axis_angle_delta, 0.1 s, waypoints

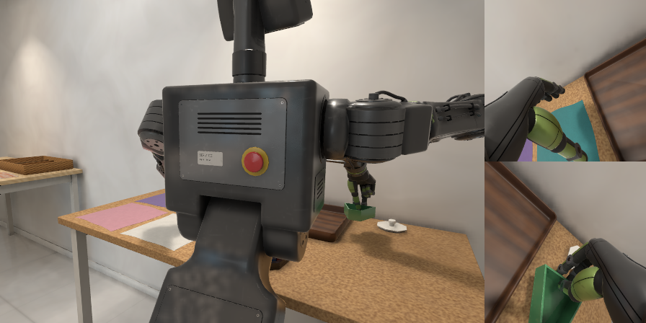R 507 -198 102, -5 -12 -99, 99 -16 -3, 0, tips 11 39 124, 25 52 126, 1 52 125, -10 43 56, -22 42 51. L 546 196 210, 0 0 -100, -100 0 0, 96, tips 15 12 123, 21 -106 124, 4 -106 125, -13 -107 122, -28 -104 102. Base. Camera -499 -218 386, 91 40 -14, 40 -91 1

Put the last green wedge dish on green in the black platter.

right position: -2.2 4.8 0.0; rotation: -0.46 0.85 -0.27 0.1; gripper: 0.1; thumb: 0.4 2.8 -1.3; index: -0.4 -1.1 -0.5; middle: 0.4 -1.4 -0.8; ring: 0.0 0.0 0.0; little: 0.1 -0.1 0.1
left position: 0.0 0.1 0.0; rotation: -0.60 -0.80 -0.01 0.1
base: 0.0 0.0 0.1
